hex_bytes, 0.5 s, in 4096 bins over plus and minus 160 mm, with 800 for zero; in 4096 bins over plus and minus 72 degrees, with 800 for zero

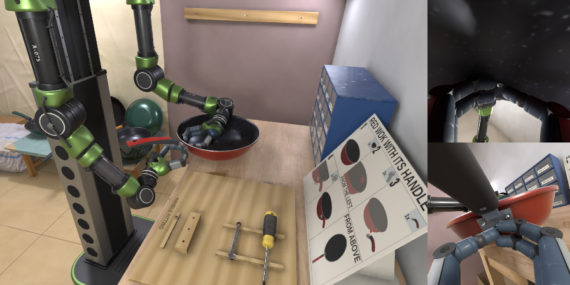R -99 510 860, 79 -34 51, 60 24 -77, 0, tips 0 -8 130, 12 7 130, -12 2 128. L -93 495 862, -82 30 -49, 53 6 -84, 8, tips 0 13 130, 12 -12 131, -12 -12 131. Base. Camera 1439, 1 49 87, 100 -2 0

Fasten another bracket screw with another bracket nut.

800800800800800800FFF80080080080080D80E8008008008118338057667F82E3EEE800800800800800800800800800800800800
